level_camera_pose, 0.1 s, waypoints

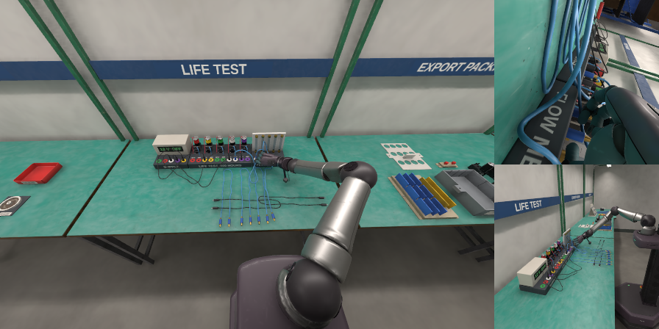R 94 729 724, -23 39 89, -97 -7 -22, 16, tips 18 25 106, 17 69 107, 7 44 74, -10 40 66, -21 39 58. Base. Camera 785, 0 74 67, 100 0 0
R523682431477539589403493478016t500500500i500500500m500500500r500500500l500500500 B500500500

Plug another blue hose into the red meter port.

R523681431477540589403493478016t500501500m500500499 B500500499
